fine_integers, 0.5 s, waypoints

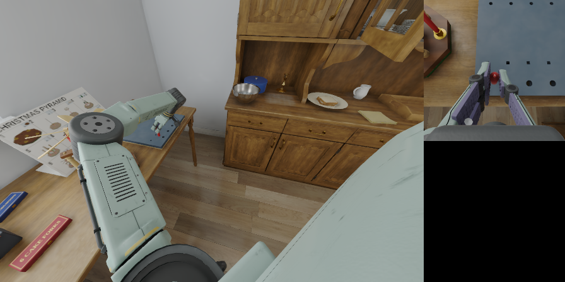R 909 -151 116, 47 40 -79, 64 -76 0, 13. Base. Head -35 43. Camera 224 -47 597, 60 -42 -68, -57 -82 0
90937,-15071,11579,-26086,-9516,-8942,1269,0,0,0,-6046,7505

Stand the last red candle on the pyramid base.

80343,-86,12414,-26971,-8089,-9117,844,18,-12,0,-6046,7505
